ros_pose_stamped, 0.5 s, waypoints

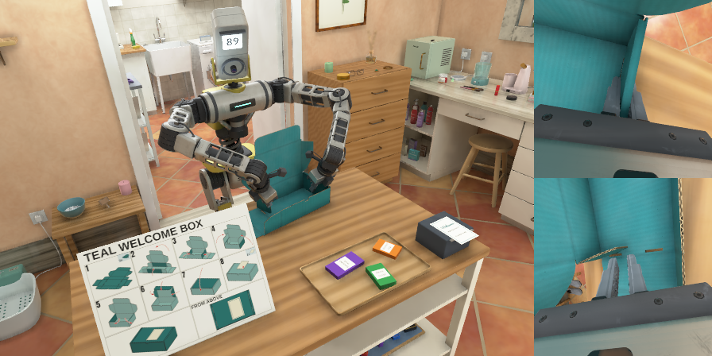R 445 -109 79, -35 34 -87, 94 14 -32, 14. L 410 133 30, -49 -4 -87, -7 100 0, 9. Base. Camera 1406 -639 800, -76 42 -49, 52 85 -6
right_pose: {position: {x: 0.4453, y: -0.1094, z: 0.0788}, orientation: {x: -0.656, y: -0.711, z: -0.010, w: 0.252}}
right_gripper: {position: 0.0144}
left_pose: {position: {x: 0.4098, y: 0.1331, z: 0.0305}, orientation: {x: 0.036, y: -0.967, z: 0.010, w: 0.253}}
left_gripper: {position: 0.0090}
base: {forward: 0.0000, left: 0.0000, turn_left: 0.000}

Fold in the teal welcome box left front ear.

right_pose: {position: {x: 0.5542, y: -0.1427, z: 0.0649}, orientation: {x: -0.647, y: -0.737, z: -0.096, w: 0.171}}
left_pose: {position: {x: 0.4083, y: 0.1351, z: 0.0235}, orientation: {x: 0.037, y: -0.961, z: 0.010, w: 0.272}}
left_gripper: {position: 0.0061}
base: {forward: 0.0001, left: 0.0001, turn_left: 0.000}
